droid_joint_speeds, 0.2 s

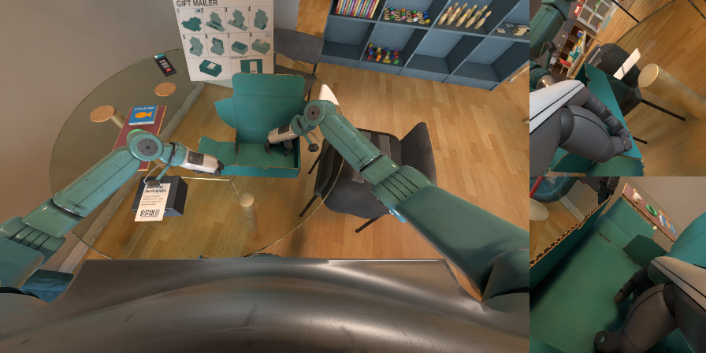R joints 50 14 -44 70 63 -69 -49, 536 -47 22, 0 0 -100, 20 98 0, 28, tips 15 17 124, 15 77 125, 6 43 74. L joints 30 45 -38 106 78 -61 -66, 437 165 42, 24 -9 -97, 5 100 -9, 0, tips 15 -41 124, 17 -53 126, 6 -44 68. Torso joints 278. Base. Head 0 62. Camera 144 0 563, 47 0 -88, 0 -100 0

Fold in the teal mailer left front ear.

[-0.01, -0.07, -0.01, -0.21, 0.02, 0.09, -0.15, 0.71, 0.000, 0.000, 0.000, 0.000, 0.000, 0.000, 0.000, 0.000, 0.000, -0.12, 0.00, 0.18, -0.23, 0.36, 0.17, -0.30, 1.00, 0.000, 0.000, 0.000, 0.000, 0.000, 0.000, 0.000, 0.000, 0.000, 0.000, 0.000, 0.000, 0.00, 0.00, 0.00]
